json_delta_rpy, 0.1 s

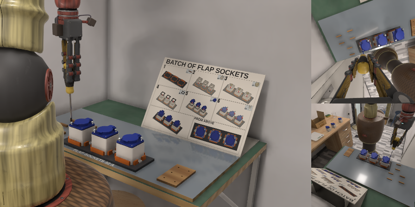R 504 381 258, 0 0 -100, -26 -97 0, 31. Camera -309 -507 559, 79 53 -31, 57 -82 5

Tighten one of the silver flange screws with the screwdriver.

{"arm": {"position": {"x": -0.1, "y": -0.2, "z": -2.3}, "rotation": {"roll": 0.0, "pitch": 0.1, "yaw": 0.5}, "grip": 0.16}}
